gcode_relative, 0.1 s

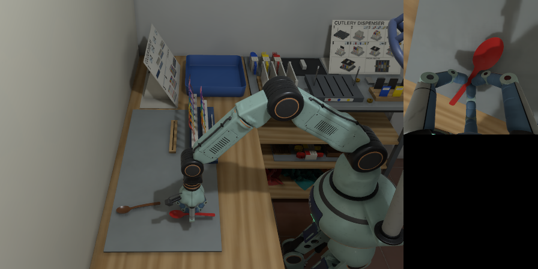R 546 78 884, 0 5 -100, 4 -100 -5, 7, tips 0 -15 132, 8 5 131, -9 6 131. Base. Camera 523 910 1973, -1 -76 -65, -100 -1 2

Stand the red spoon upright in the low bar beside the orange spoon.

G91 G1 X-0.2 Y-8.0 Z8.1 A-0.9 B-1.1 C0.4 S0.0
